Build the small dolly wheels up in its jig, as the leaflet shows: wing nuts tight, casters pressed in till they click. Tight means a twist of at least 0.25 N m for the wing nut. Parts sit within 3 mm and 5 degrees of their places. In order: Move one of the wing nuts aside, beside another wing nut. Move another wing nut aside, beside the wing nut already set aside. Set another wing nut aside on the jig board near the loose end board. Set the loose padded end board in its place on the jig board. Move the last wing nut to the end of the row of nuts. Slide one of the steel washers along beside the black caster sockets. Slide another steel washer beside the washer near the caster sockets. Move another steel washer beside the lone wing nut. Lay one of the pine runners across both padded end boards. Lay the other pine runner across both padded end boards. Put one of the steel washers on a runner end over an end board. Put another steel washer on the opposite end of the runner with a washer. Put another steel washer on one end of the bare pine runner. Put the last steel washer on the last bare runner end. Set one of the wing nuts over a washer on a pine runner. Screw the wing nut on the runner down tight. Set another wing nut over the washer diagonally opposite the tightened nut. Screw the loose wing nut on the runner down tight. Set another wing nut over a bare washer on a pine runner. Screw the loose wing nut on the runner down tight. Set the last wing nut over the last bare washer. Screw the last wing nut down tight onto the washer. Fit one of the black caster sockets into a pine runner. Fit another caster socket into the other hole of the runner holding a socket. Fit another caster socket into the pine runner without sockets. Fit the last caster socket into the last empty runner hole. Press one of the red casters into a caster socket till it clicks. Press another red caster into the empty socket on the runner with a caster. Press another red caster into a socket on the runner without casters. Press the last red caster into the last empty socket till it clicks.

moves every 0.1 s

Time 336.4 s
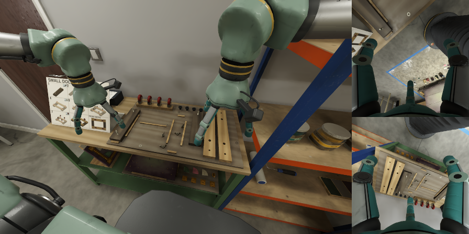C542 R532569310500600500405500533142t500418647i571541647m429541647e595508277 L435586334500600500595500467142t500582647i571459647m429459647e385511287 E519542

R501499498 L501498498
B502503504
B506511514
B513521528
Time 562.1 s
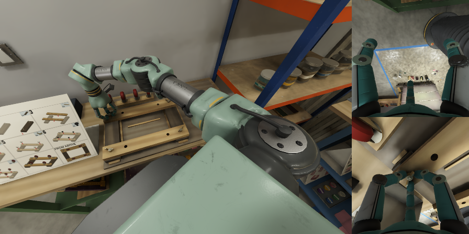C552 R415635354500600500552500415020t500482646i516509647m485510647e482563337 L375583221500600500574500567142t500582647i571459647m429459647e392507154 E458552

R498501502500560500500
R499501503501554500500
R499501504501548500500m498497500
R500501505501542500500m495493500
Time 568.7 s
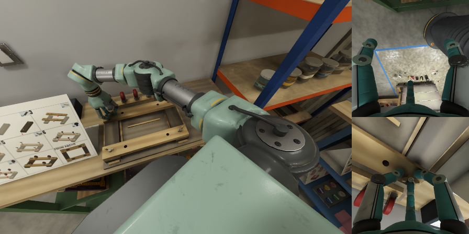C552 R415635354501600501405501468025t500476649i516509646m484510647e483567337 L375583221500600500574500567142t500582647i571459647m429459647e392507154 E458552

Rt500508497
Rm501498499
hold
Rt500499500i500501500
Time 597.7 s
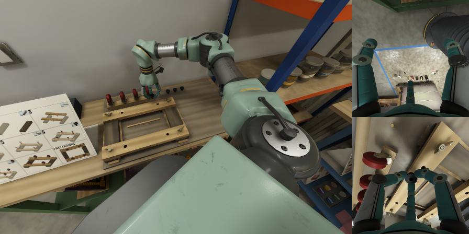C552 R468626377500600500531501405021t500483645i518507646m486511645e536555358 L375582220500600500574500567142t500582647i571459647m429459647e392507153 E458552

R475499421
R475498421
R476498421i481494491m514489492
R476498422t500513494i481496491m517487489
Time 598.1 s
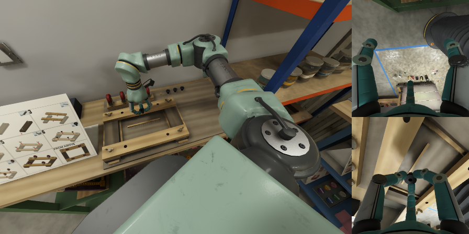C552 R459625350500600500532500405020t500483645i516506644m484512646e530556358 L375582220500600500574500567142t500582647i571459647m429459647e392507153 E458552

R476499422t500514493i480495490m519485487
R476499423i480495490m520485487
R476498425
R478498431m520486487
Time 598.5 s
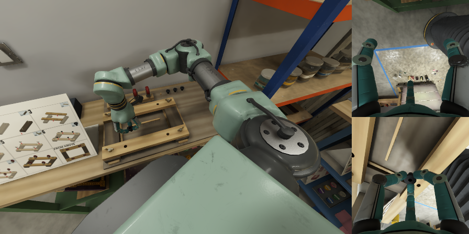C552 R450625323500600500531500405020t500483645i515507644m483511646e516558355 L375582220500600500574500567142t500582647i571459647m429459647e392507154 E458552

R483498443i481495490
R489498459i481496491
R495498477
R499499490
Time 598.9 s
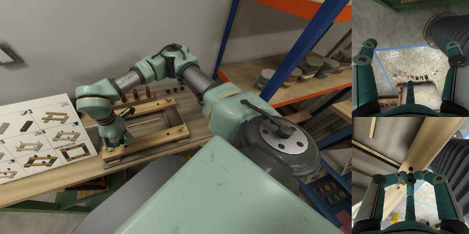C552 R446625310500600500531500405020t500483645i514508644m482510646e504560351 L375582221500600500574500567142t500582647i571459647m429459647e392507154 E458552

R501499498500500500500
hold
hold
R501499500
hold
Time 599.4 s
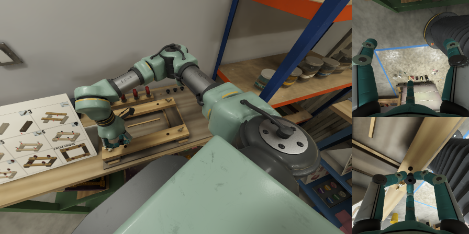C552 R446625309500600500531500405020t500483645i514508644m481510646e503560350 L375582221500600500574500567142t500582647i571459647m429459647e392507154 E458552

hold
hold
Ri483495492m523487486
hold
hold
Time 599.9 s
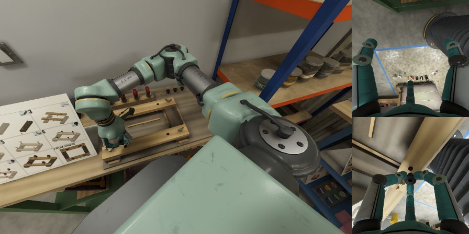C552 R446625310500600500531500405020t500483645i514509645m482510646e503560350 L375582221500600500574500567142t500582647i571459647m429459647e392507154 E458552

R503507501500500502500
R504514501500500503500t499512494i483496492m522487487
R504518501500500503500
R503515501500500503500t499511495i484497493m521488488
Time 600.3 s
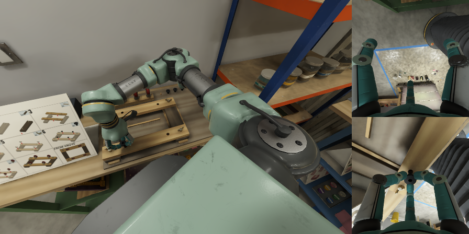C552 R447630310497600500531501405020t500483645i514509645m481510646e505563351 L375582221500600500574500567142t500582647i571459647m429459647e392507154 E458552

R502512501t499511495
R502510500t499511495i485496493
Rt499510496m521489488
R502502500t499509496i486497494m520489489
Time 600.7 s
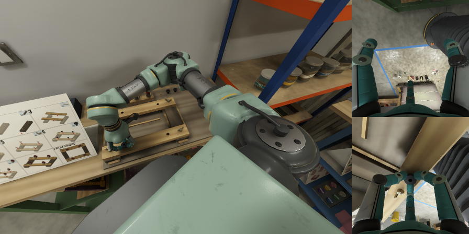C552 R447633310496600500531501405020t500483645i514509645m482510646e506566351 L375582221500600500574500567142t500582647i571459647m429459647e392507154 E458552

Rt499509496i487497494
Rt499508497i488498495m518490490
Rt499507497i490498496m517491491
Rt499506497i491499496m516491491
R501502499t499505498i493500497m515492492
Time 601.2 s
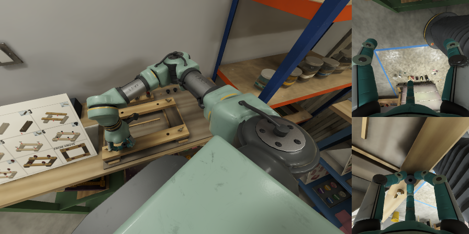C552 R447633310496600500531501405021t500483646i514510646m482510646e506566351 L375582221500600500574500567142t500582647i571459647m429459647e392507154 E458552

R501504499t499503499i495500498m511494495
R501504499t500501500i498499500m503498499
Rt500499500i499500500m499500501
Rt500498500i501501500m498501500
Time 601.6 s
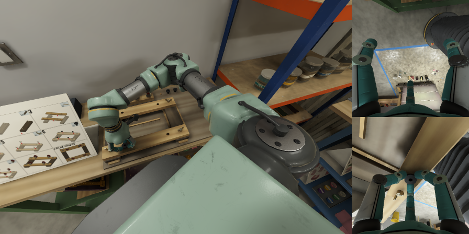C552 R447635310496600500531501405023t500482646i516510646m481511647e506567350 L375582221500600500574500567142t500582647i571459647m429459647e392507154 E458552

Rt500497500i502502500m497501500
Rt500497500i503502500m497502500
Ri503502500m498502500
Ri503502500
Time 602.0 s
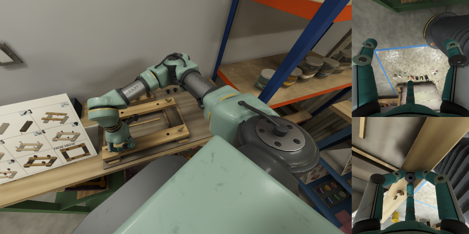C552 R447635310496600500531501405029t500478646i518511645m478513647e506567350 L375582221500600500574500567142t500582647i571459647m429459647e392507154 E458552

Rm498501499
hold
R502498500t500497500i504503501m498501500
R502491501t500495500i506503501m500500501
R504483505i507503501
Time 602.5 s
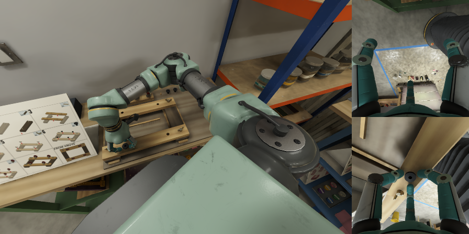C552 R447634310496600500531501405037t500475646i522514646m476514646e506567351 L375582221500600500574500567142t500582647i571459647m429459647e392507154 E458552

R508481516i503501501
R514486529i500499500
R521491545i499499500
R526493558500500499500i499499500
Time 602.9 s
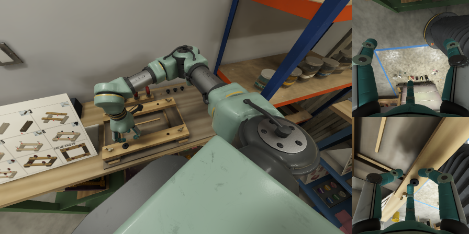C552 R452629321496600500531501405038t500473646i524514646m477513647e514563354 L375582221500600500574500567142t500582647i571459647m429459647e392507154 E458552

R529493566
R531493569
R531493569500500499500
R531493569
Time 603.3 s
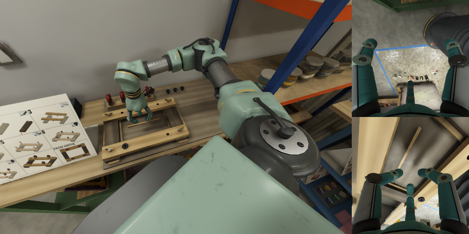C552 R460627342497600500531501405038t500473646i523514646m477513647e530558357 L375582220500600500574500567142t500582647i571459647m429459647e392507153 E458552

R531494569500500499500
R531494569
R531493569
R531493569501500499500
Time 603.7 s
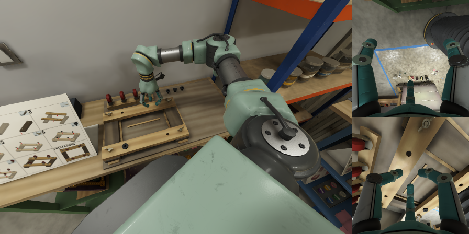C552 R472625370498600499531500405038t500473646i523514646m477513647e542556358 L375582220500600500574500567142t500582647i571459647m429459647e392507153 E458552

R531493569
R530493569501500499500
R531494568
R530497567
